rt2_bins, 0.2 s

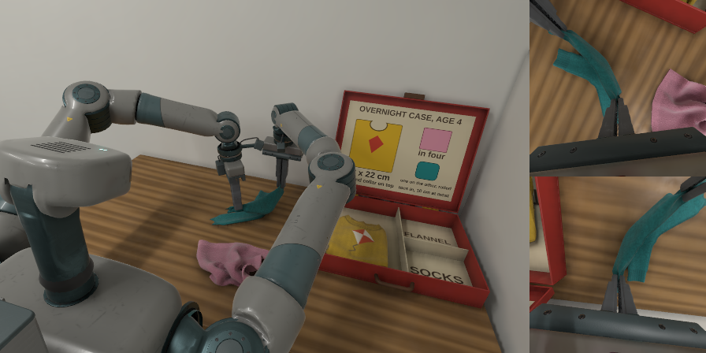R 797 -149 75, 13 -1 -99, 2 100 0, 4. L 618 -52 73, 7 -12 -99, -84 -54 0, 4. Base. Camera -207 -337 651, 85 21 -48, 27 -96 6

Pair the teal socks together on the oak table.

0 127 144 127 128 127 132 245 127 141 127 128 128 131 244 128 128 128
